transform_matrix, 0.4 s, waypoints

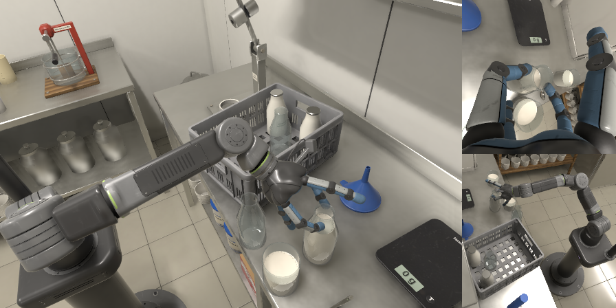R 611 -386 190, 50 -58 -64, -75 -66 0, 36, tips 0 -26 146, 95 0 143, -2 26 146, -95 0 143. Camera 321 -669 716, 26 70 -66, 90 -43 -10
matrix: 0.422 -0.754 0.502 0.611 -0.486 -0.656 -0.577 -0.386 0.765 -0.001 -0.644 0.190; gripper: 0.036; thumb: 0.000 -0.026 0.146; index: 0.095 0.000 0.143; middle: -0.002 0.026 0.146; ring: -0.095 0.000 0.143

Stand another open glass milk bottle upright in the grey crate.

matrix: 0.428 -0.746 0.510 0.610 -0.480 -0.666 -0.571 -0.385 0.765 0.000 -0.643 0.195; gripper: 0.022; thumb: 0.000 0.000 0.131; index: 0.092 0.000 0.145; middle: 0.002 -0.011 0.123; ring: -0.092 0.000 0.145
